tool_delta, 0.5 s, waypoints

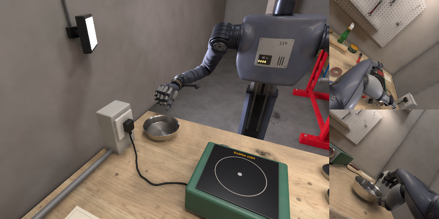R -7 397 715, -35 61 -71, -27 -79 -55, 41, tips 15 19 124, 21 75 125, 4 75 125, -13 74 122, -27 76 110. L 403 190 396, -98 8 20, 20 0 98, 96, tips 15 12 123, 21 -106 124, 4 -106 125, -13 -107 122, -28 -104 102. Camera 475, -2 50 86, 100 3 0

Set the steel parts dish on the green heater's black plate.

R524496484500509493501t500499500i500500500m500500500r500502500l499502500 L500499499
